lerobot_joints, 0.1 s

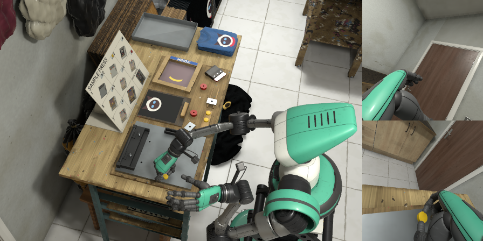R joints 66 12 -51 84 52 -76 -1, 569 63 33, 1 0 -100, 60 80 1, 9, tips 17 29 106, 18 63 108, 7 44 63, -10 43 56, -22 42 51. L joints 57 14 8 144 -11 -93 67, 450 326 457, 99 -12 -9, -15 -89 -44, 96, tips 15 12 123, 21 -106 124, 4 -106 125, -13 -107 122, -28 -104 102. Torso joints 221. Base. Camera 302 985 1640, 14 -61 -78, -96 -26 4
{"right_j1.pos": 66.2, "right_j2.pos": 12.0, "right_j3.pos": -50.7, "right_j4.pos": 83.9, "right_j5.pos": 51.6, "right_j6.pos": -75.6, "right_j7.pos": -1.1, "right_grip.pos": 10, "right_thumb_x.pos": 17.5, "right_thumb_y.pos": 29.4, "right_thumb_z.pos": 106.3, "right_index_x.pos": 17.8, "right_index_y.pos": 63.3, "right_index_z.pos": 108.0, "right_middle_x.pos": 6.6, "right_middle_y.pos": 44.5, "right_middle_z.pos": 63.0, "right_ring_x.pos": -10.5, "right_ring_y.pos": 42.9, "right_ring_z.pos": 55.8, "right_little_x.pos": -21.9, "right_little_y.pos": 42.0, "right_little_z.pos": 51.0, "left_j1.pos": 56.9, "left_j2.pos": 14.0, "left_j3.pos": 7.8, "left_j4.pos": 144.1, "left_j5.pos": -11.2, "left_j6.pos": -93.1, "left_j7.pos": 66.6, "left_grip.pos": 100, "left_thumb_x.pos": 15.0, "left_thumb_y.pos": 12.0, "left_thumb_z.pos": 123.1, "left_index_x.pos": 21.1, "left_index_y.pos": -105.6, "left_index_z.pos": 124.2, "left_middle_x.pos": 4.0, "left_middle_y.pos": -106.2, "left_middle_z.pos": 125.3, "left_ring_x.pos": -12.6, "left_ring_y.pos": -106.9, "left_ring_z.pos": 121.5, "left_little_x.pos": -28.1, "left_little_y.pos": -104.4, "left_little_z.pos": 102.2, "t1.pos": 220.7, "forward.pos": 0.0, "left.pos": 0.0, "turn_left.pos": 0.0}

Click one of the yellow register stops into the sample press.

{"right_j1.pos": 65.7, "right_j2.pos": 12.0, "right_j3.pos": -50.9, "right_j4.pos": 83.5, "right_j5.pos": 51.3, "right_j6.pos": -75.0, "right_j7.pos": -1.4, "right_grip.pos": 0, "right_thumb_x.pos": 17.4, "right_thumb_y.pos": 33.9, "right_thumb_z.pos": 104.1, "right_index_x.pos": 18.9, "right_index_y.pos": 55.4, "right_index_z.pos": 105.0, "right_middle_x.pos": 6.6, "right_middle_y.pos": 44.5, "right_middle_z.pos": 63.0, "right_ring_x.pos": -10.7, "right_ring_y.pos": 43.2, "right_ring_z.pos": 55.6, "right_little_x.pos": -21.5, "right_little_y.pos": 42.0, "right_little_z.pos": 51.0, "left_j1.pos": 56.9, "left_j2.pos": 14.0, "left_j3.pos": 7.8, "left_j4.pos": 144.0, "left_j5.pos": -11.2, "left_j6.pos": -93.0, "left_j7.pos": 66.6, "left_grip.pos": 100, "left_thumb_x.pos": 15.0, "left_thumb_y.pos": 11.9, "left_thumb_z.pos": 123.1, "left_index_x.pos": 21.1, "left_index_y.pos": -105.6, "left_index_z.pos": 124.2, "left_middle_x.pos": 4.0, "left_middle_y.pos": -106.2, "left_middle_z.pos": 125.3, "left_ring_x.pos": -12.6, "left_ring_y.pos": -106.9, "left_ring_z.pos": 121.5, "left_little_x.pos": -28.1, "left_little_y.pos": -104.4, "left_little_z.pos": 102.2, "t1.pos": 220.6, "forward.pos": -0.1, "left.pos": 0.1, "turn_left.pos": 0.0}
